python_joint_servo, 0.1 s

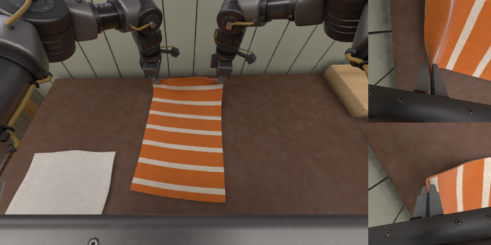R joints 105 8 -123 73 -62 16 71, 646 -140 90, 13 -1 -99, -99 8 -13, 3. L joints 97 5 -111 60 -71 10 -128, 663 113 72, 13 -1 -99, -99 8 -13, 6. Torso joints 680. Base. Head 0 56. Camera 122 1 563, 56 0 -83, 0 -100 0
right.servo_j([1.838, 0.148, -2.151, 1.270, -1.076, 0.285, 1.238])
right.gripper.move(0.003)
left.servo_j([1.692, 0.090, -1.940, 1.039, -1.236, 0.182, -2.237])
left.gripper.move(0.006)
torso.move(0.680)
base.move(0.000, 0.000, 0.000)
head.move(-0.001, 0.979)

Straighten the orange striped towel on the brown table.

right.servo_j([1.870, 0.196, -2.111, 1.433, -1.087, 0.196, 1.333])
right.gripper.move(0.001)
left.servo_j([1.747, 0.162, -1.939, 1.264, -1.214, 0.124, -2.096])
left.gripper.move(0.007)
base.move(0.000, 0.000, -0.001)
